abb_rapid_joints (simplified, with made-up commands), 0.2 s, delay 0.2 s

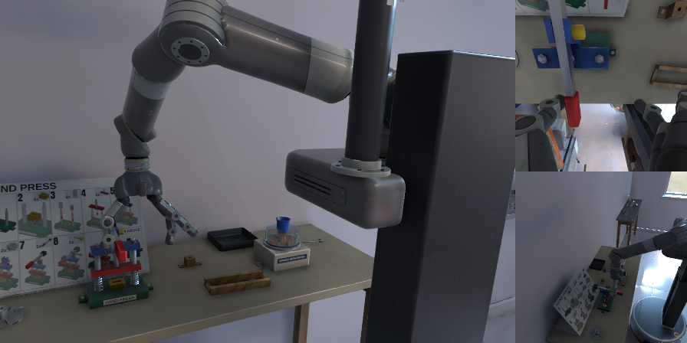R joints -87 72 -59 97 51 75 70, 425 406 173, -10 -1 -99, 0 -100 2, 120, tips 0 -73 176, 30 125 157, 0 71 178, -30 125 157. Torso joints 978. Base. Camera -539 572 558, 88 -44 -20, -43 -90 5
MoveAbsJ [-86.9,71.5,-58.5,97.0,50.6,75.3,69.7], v10, fine, tool0;
g_MoveTo 120.4;
Set_thumb [0.0,-73.1,175.7];
Set_index [30.3,124.7,156.9];
Set_middle [0.0,70.6,178.2];
Set_ring [-30.3,124.9,156.7];
Set_torso [978.3];
Set_base [0.0,0.0,0.0];

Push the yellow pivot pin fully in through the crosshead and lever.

MoveAbsJ [-86.8,71.2,-58.4,98.1,50.8,74.9,69.0], v30, fine, tool0;
g_MoveTo 119.7;
Set_thumb [0.0,-73.0,175.8];
Set_index [30.3,125.5,156.6];
Set_middle [0.0,70.6,177.6];
Set_ring [-30.3,124.1,157.4];
